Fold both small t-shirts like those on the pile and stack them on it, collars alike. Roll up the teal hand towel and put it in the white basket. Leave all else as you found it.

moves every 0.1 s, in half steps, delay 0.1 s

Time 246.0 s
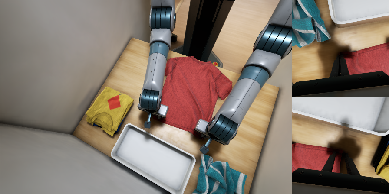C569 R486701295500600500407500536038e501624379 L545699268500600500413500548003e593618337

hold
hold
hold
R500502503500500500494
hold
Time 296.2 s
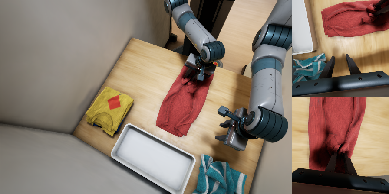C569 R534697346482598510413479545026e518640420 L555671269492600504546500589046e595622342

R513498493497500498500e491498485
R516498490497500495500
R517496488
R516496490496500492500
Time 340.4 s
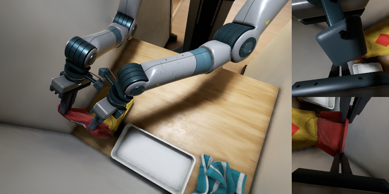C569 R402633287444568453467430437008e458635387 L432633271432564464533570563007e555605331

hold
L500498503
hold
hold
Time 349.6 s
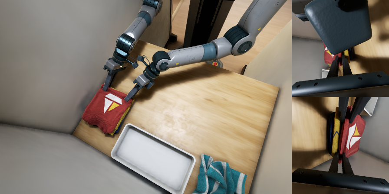C569 R422683329446563444470423443013e489659444 L451683313431559458530576557014e581646362

R501492498500500500504 L501492498500500500504
R501490498 L501490498
R503490500 L500490500
R503490502 L503490502
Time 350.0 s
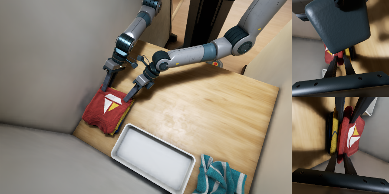C569 R421682328446563444470424443026e488659443 L451682313431559458530576557025e580645362

R505490507 L505492507
R510492513 L510492513
R514492518 L515492517
R518492522 L518490522
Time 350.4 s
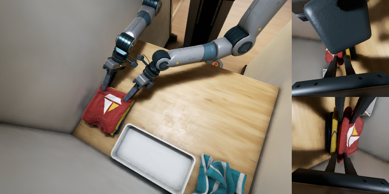C569 R422681329446563444470423443026e488659444 L451681313431559458530576557025e581645362

R522490524 L522490524
R522490524 L522490524
R523490523500500500503 L523490523500500503503
R524484518 L522486520
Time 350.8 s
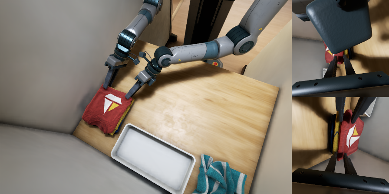C569 R424680332446563444470424443026e490659447 L454680316431559458530576557025e584647363

R526478515500500500507 L526480515500500500506
R531470512 L530470511500500500500
R535462507500500500505 L537462508500500500505
R538458504 L539458505
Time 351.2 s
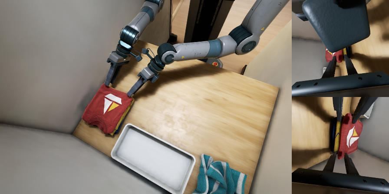C569 R427678334446563444470423443033e492659449 L457678319431558458530577557033e587649365

R539456502e525504487 L538456504
R532462502 L533462500
R524470501 L526470500
R517480501 L517480501
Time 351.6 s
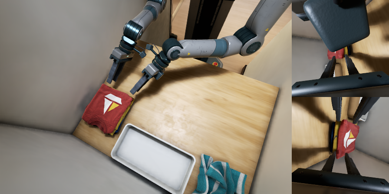C569 R433672335446563444470424443038e496659448 L463672320430558458529577557038e592650363

R510488500500500500503 L509488502500500500503
hold
hold
hold
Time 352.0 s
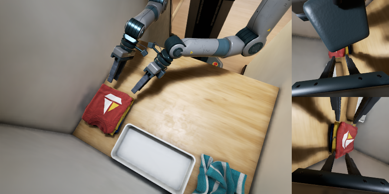C569 R435670335446563444470424443041e497659447 L465670320431558458530576557041e593650363

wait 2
L505500497498500499500
L518510471498496493500
L546530422494490482500e504492478
L587554357492484468500e509484459
L638574291490476451500e515476438
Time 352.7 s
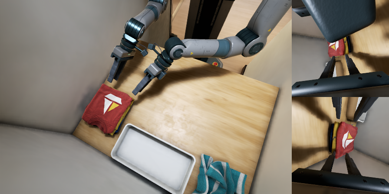C569 R435670335446563444470424443041e497659447 L467671316433560456531576557041e593649362

L693584240491470437500e523466416
L750580210495464428500e528456403
L799566206504460424500e533446393
L831546226514458424500e535436390
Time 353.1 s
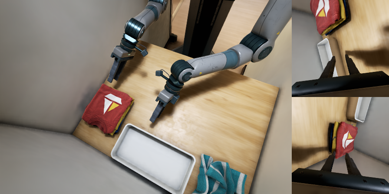C569 R435670335446563444470424443041e497659447 L486682287454571447542570558041e596645351

L843526266524458430500e537430392
L835508315532462439500e537428397
L803494366537466450500e533430409
L756486410537472463500e529436424
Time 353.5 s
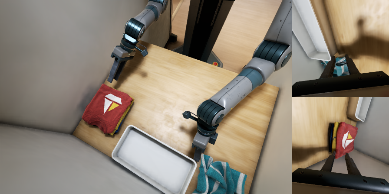C569 R435670335446563444470424443041e497659447 L541690242500586449551544574041e603636335

L699482447531478473500e522446439
L636484472524484483500e515460458
L579490490515490491500
L535494497
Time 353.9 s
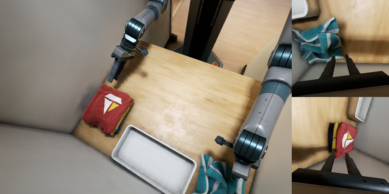C569 R435670335446563444470424443041e497659447 L573688230519592465547523585041e608627325

L514496501
hold
hold
hold
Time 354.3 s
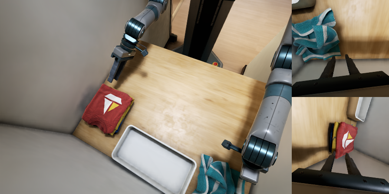C569 R435670335446563444470424443041e497659447 L580688230523593470545517588041e608626323

hold
hold
L499498502
L498498503
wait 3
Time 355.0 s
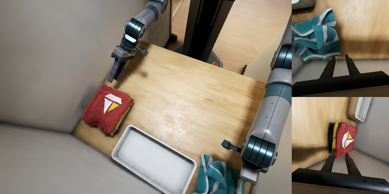C569 R435670335446563444470424443041e497659447 L580688230523593470545517588041e608626323

L499510494
L497522488501500498500
L496538479
L493544477504500498500
L495544483
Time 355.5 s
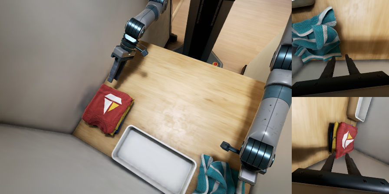C569 R435670335446563444470424443041e497659447 L579690229523593470545517588041e606624322

L499538489
L502532497501500498500
L503526500
L502520501
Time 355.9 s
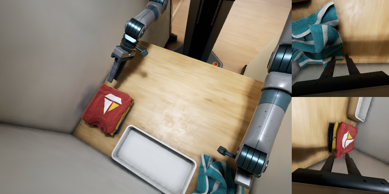C569 R435670335446563444470424443041e497659447 L579697225524593472545515588041e601620319

L502516501
hold
L502506501502500501500
hold
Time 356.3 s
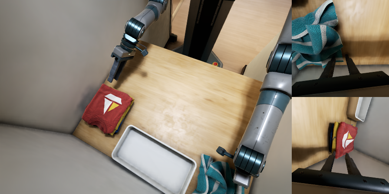C569 R435669335446563444470424443041e497659447 L579699225525593472545514588041e599619318

hold
L502506501
hold
L502506501497500500494
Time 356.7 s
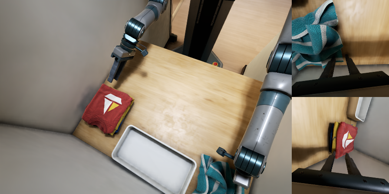C569 R435670335446563444470424443041e497659447 L579700225525593474545513588041e599618318

hold
hold
hold
L501506498499500502494
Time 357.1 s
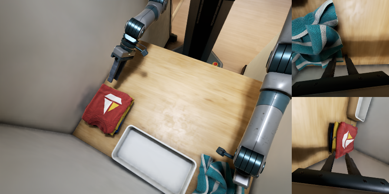C569 R435670335446563444470424443041e497659447 L579700225525593473545513588035e598618318

hold
L501504498499500502495
hold
L501504498499500502494
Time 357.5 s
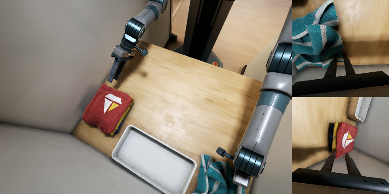C569 R435670335446563444470424443041e497659447 L579700225525593474545513588025e598617317

hold
L501504498497500500495
hold
L501504498498500499494
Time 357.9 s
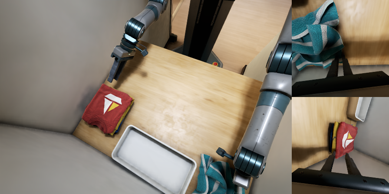C569 R435670335446563444470424443041e497659447 L578700225525593473545513588015e598617317

hold
L502506501500500500497
hold
hold
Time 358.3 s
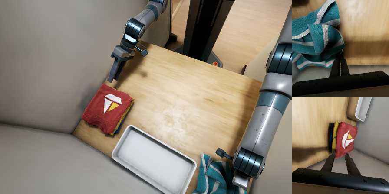C569 R435670335446563444470424443041e497659447 L578700224525593472545514588005e597617317

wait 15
L502504504
hold
hold
hold
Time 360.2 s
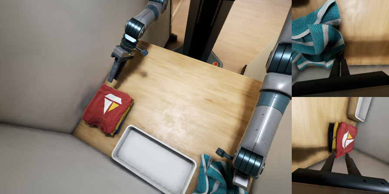C569 R435670335446563444470424443041e497659447 L578700224525593472545514588005e598617317

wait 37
L504500508
L506496512
L509492517
L513488523
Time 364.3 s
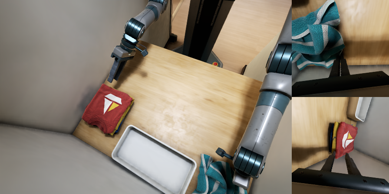C569 R435670335446563444470424443041e497659447 L578700224525593472545514588005e598617318

L515486530
L516488535
L514492547499498502500
L514496557498496503500
